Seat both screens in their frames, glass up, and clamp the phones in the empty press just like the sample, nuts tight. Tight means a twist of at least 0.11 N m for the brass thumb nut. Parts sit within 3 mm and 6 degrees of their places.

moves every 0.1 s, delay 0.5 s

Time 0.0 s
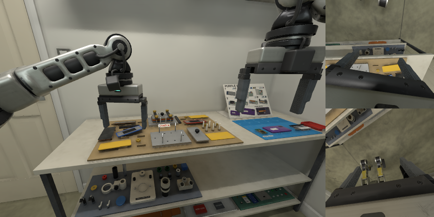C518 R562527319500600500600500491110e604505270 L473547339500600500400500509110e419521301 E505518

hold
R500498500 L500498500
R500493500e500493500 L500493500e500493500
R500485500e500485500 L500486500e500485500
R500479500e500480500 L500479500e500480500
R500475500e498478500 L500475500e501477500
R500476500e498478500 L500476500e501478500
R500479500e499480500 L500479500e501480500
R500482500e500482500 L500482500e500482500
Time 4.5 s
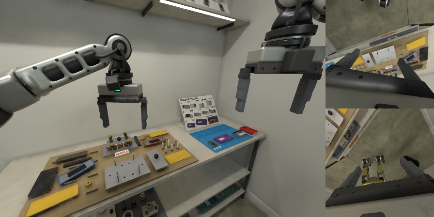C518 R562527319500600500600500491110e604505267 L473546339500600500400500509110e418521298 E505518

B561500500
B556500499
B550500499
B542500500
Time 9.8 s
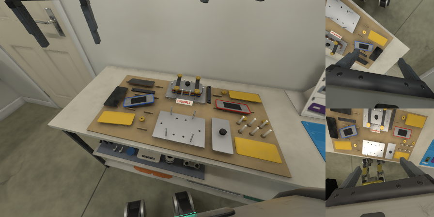C550 R537516333500600500599500516110e590494296 L446535330500600500401500483110e403509280 E491550

L501500500
L503501500500500498500
L508502500500500496500
L512504500500500495500
L516504500500500493500e499501499
L521504499500500490500e498500498
L524504498500500487500e497502499
L527504498499499485500e496505499
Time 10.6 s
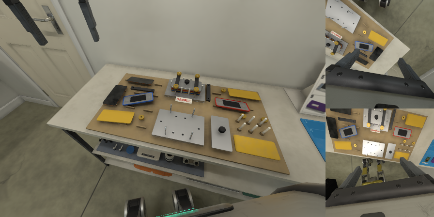C550 R537515333500600500599500517110e590493297 L447535330501600500401501483110e403510280 E490550

L530502497499498484500e496505499
L533499495498497482500e495504497
L534495494497496479500e494506497
L533490495496495477500e493506496
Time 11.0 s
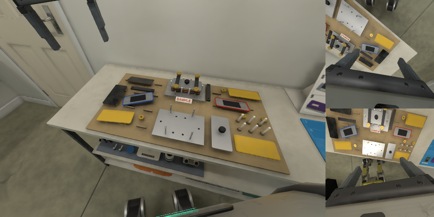C550 R537515333500600500599500517110e590493297 L454537329512599500402512483110e403510280 E490550

L533486495495493476500e492506495
L533482494494492474500e491506494
L532477495492491473500e490507493
L529472497490489472500e490508493
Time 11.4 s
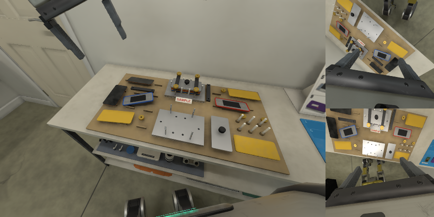C550 R537516333500600500599500517110e590494297 L467538328536593499409535480110e401512279 E490550

L525468500488487471500e490507492
L519466504486485470500e490508492
L512464508483484470500e490509492
L505464512481483470500e490508491
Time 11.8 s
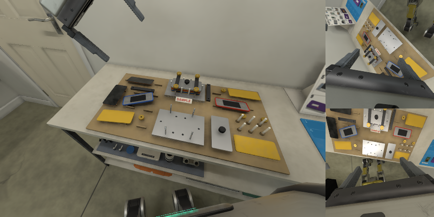C550 R537515333500600500599500517110e590493297 L482532325567574498430563468110e398515277 E490550

L498466518479482470500e490506490
L491471524476480471500e490507490
L483478528474479472500e490509490
L475487531473478473500e490509489
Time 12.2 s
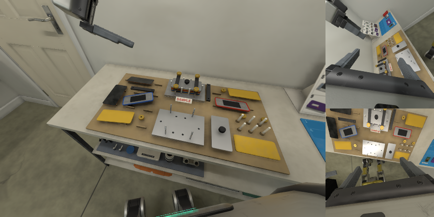C550 R537515333500600500599500517110e590493297 L493518325592538504470578445110e394517274 E490550

L469498534471477474500e491510490
L464510534469477476500
L460521531468476478500
L457533526467475480500e492506488
